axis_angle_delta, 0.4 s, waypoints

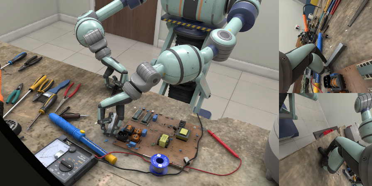R 552 -121 759, 39 13 -91, -33 95 0, 2, tips 18 33 106, 18 58 108, 6 43 71, -10 40 64. L 788 -7 778, 47 17 -87, -33 94 0, 4, tips 16 -32 125, 16 -58 125, 6 -44 68, -10 -41 60. Camera 1389 364 1403, -76 -34 -56, -45 89 7

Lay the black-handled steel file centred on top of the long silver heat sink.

right position: 0.0 0.0 2.8; gripper: 0.0; thumb: 0.0 0.2 -0.1; index: 0.1 -0.4 -0.2; middle: 0.0 0.0 -0.5; ring: 0.0 0.0 -0.4
left position: 0.0 0.0 0.0; gripper: 0.0; thumb: 0.0 -0.9 -0.3; index: 0.2 0.8 -0.3; middle: 0.0 0.0 0.1; ring: 0.0 0.0 0.1
